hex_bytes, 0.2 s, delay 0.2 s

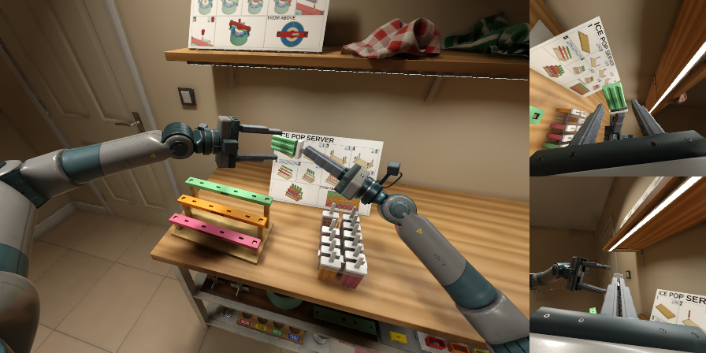R 128 293 505, -74 -26 62, 57 24 79, 5. L 30 283 528, 92 22 33, 15 -97 20, 64. Base. Head 14 37. Camera 1490, 0 60 80, 100 0 0

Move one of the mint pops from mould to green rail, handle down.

8037FB7FD800800800FFA80380780880080080080E800800800800800
